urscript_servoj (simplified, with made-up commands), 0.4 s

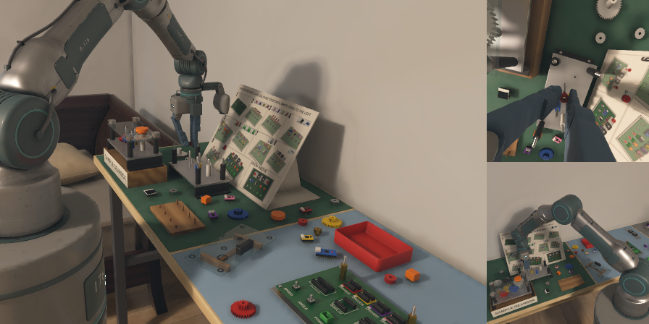R joints -63 48 80 -1 50 129, 336 582 914, 2 2 -100, 91 41 3, 12. Torso joints 199. Base. Camera 355 -786 1363, 10 93 -35, 100 -9 5
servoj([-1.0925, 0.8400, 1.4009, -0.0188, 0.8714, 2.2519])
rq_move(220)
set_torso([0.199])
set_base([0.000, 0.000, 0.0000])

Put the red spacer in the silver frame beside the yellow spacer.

servoj([-1.1014, 0.8448, 1.4252, -0.0522, 0.8230, 2.2840])
rq_move(229)
